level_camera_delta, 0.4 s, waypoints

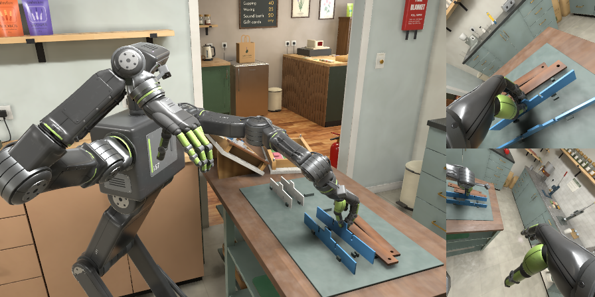R -92 291 692, 0 100 1, 92 0 -40, 96, tips 15 -12 123, 21 106 124, 4 106 125, -13 107 122, -28 104 102. L 351 609 913, 0 100 0, -95 0 -30, 0, tips 15 -40 124, 23 -54 125, 7 -53 126, -10 -40 60, -21 -40 55. Base. Camera 687, -1 36 93, 100 3 0

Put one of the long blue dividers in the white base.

R500500500500500500500t500500500 L499483500t502478491i498510496m499511494r500499498l500499498 B500500500
